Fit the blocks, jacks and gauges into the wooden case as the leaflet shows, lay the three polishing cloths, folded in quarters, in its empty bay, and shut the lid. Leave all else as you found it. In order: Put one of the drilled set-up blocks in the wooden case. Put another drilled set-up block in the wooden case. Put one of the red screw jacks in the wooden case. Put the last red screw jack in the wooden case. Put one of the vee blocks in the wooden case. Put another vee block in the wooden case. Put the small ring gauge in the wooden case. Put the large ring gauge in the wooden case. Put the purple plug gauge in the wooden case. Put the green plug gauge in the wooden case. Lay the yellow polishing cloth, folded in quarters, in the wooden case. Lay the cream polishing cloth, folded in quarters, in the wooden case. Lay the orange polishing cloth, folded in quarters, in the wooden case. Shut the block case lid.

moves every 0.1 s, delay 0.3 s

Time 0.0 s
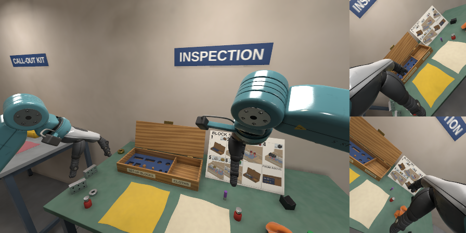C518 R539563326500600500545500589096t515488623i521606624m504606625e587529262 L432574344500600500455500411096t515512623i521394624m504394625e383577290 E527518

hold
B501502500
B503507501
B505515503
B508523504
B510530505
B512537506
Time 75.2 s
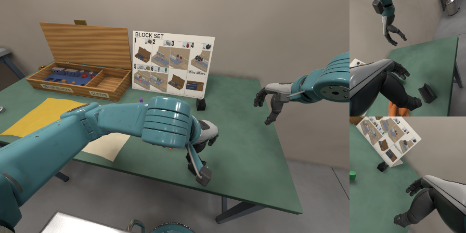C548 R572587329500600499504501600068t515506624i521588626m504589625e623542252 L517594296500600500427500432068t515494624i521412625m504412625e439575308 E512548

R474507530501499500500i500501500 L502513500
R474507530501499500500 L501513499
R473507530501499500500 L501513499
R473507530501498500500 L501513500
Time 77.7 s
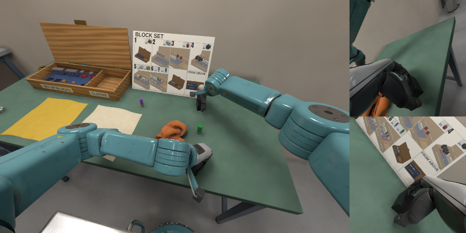C548 R532620374500600500498500600068t515505624i521588625m505589625e567559287 L519620295500600500427500432068t515494624i521412625m504412625e432587300 E512548

Rt500511500i500489500m499489500 Lt500490500i500511500m500510500
Rt500498500i500499500m499500500 Lt500493500i500504500m501501500
R500500500t501506499i500496499m500499499 Lt501482497i499510498m501504499
Rt502519496i499488497m500495498 Lt502470492i499517496m501508497
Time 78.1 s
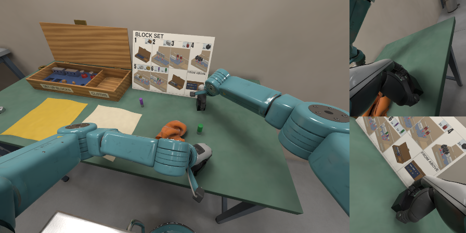C548 R532620375500600500498500600047t515516625i521578626m504578626e567559287 L519620295500600500427500432047t516484624i521422626m504422625e432587300 E512548

Rt502530493i499480496m500490498 Lt502470492i499518496m500509498
Rt502528493m500491498 Lt502469491i500521495m500513497
Rt502530492i499478495m501487497
hold
Rt503531492 Lm500512497
hold
Lt502471492i499519496
Rt502529492i500480495m500489497
Lt502472492i499518496m500511497
Rt502528493i500481496m500490498 Lt502473493m500510498
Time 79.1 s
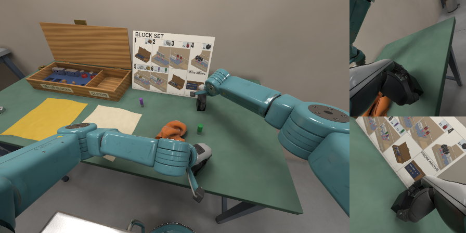C548 R532620375500600500498500600044t515517624i521576625m504576625e567559287 L519620295500600500427500432044t515482624i521423625m504423625e432587300 E512548

Rt502527493
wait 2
R500495499t502526494i499482496 L500495500
R500489499 L500490500
R499480499 L500481500
R499471497t501525494 L500473500
R500463494i500483496 L500465500
R503459492m500491498 L501461502
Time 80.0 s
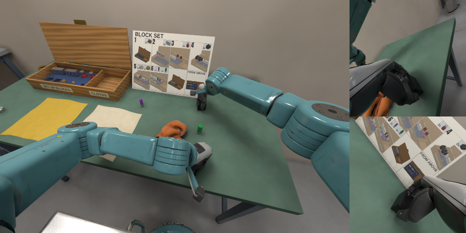C548 R532617374500600500498500600044t515517624i521576625m504576625e569557287 L519617295500600500427500432044t516482624i521423625m504423625e433586301 E512548

R508463486500501500500t502524495 L501462508500498500500
R515470480500503500500 L500465516500495500500t502474494i500517497
R521480474500504500500 L500474525500492500500e504482510
R525487471499504500500 L500483533500490500500
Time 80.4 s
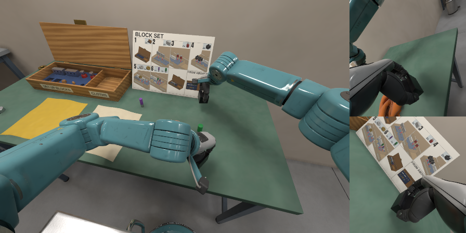C548 R534602370500600500499500600044t515517624i522576625m504576626e577549286 L519602297500600500428500431044t516482624i521423625m504423625e437580305 E512548

R527493470499504500500 L500491537500489500500
R528494470499504500500 L500494538500489500500
R528495469499504500500t502526494i499484497 L500496538501489500500
R527495469500504500500 L499496538501489500500
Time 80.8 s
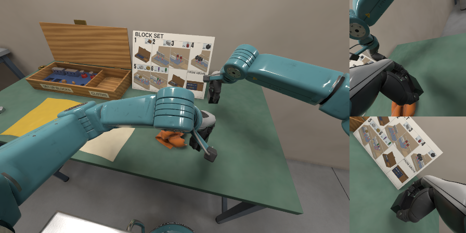C548 R543596359500600501505499600044t515516624i522575625m504576626e593545280 L519595310500600499438500422044t516482624i521423625m504423625e438574308 E512548

R527495470500504500500 L499496538501489500500t501474494i500516497
R527495470499504500500 L500496538501489500500
R528495470499505500500 L500496538501489500500
R527495469499505500500 L500496538501489500500e507490504
